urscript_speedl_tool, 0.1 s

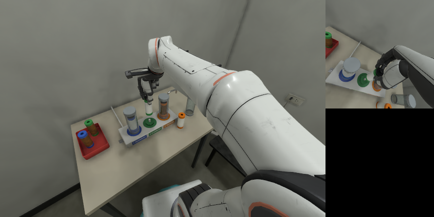R -78 385 507, 0 100 -1, -44 1 90, 30, tips 21 40 176, 34 91 178, 9 92 178, -15 61 79, -31 60 72. Camera 609, 0 67 74, 100 0 0

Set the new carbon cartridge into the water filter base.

speedl(in_tool([0.004, 0.004, 0.062, 0.07, -0.03, -0.14]), a=5)
rq_move(226)
set_thumb([0.000, 0.000, 0.000])
set_index([0.000, 0.000, 0.000])
set_middle([0.000, 0.000, 0.000])
set_ring([0.000, 0.000, 0.000])
set_little([0.000, 0.000, 0.000])
